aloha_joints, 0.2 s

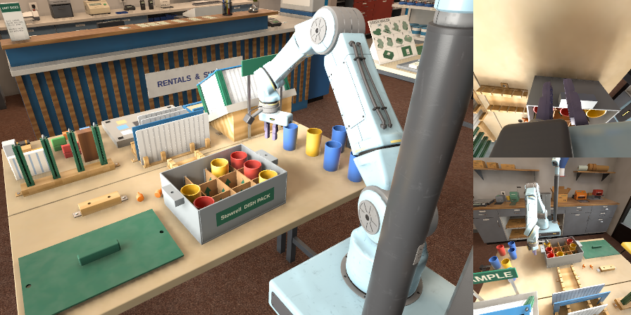R joints 17 40 11 91 -25 60 48, 608 -100 142, -1 0 -100, -92 -39 1, 17. Torso joints 512. Base. Camera -241 535 661, 75 -44 -50, -53 -85 -3
[0.301, 0.692, 0.188, 1.585, -0.436, 1.040, 0.840, 0.24, 0.512, 0.000, 0.000, 0.000]

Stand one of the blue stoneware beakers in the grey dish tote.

[0.359, 0.758, 0.166, 1.445, -0.448, 1.125, 0.748, 0.28, 0.512, 0.000, 0.000, 0.000]
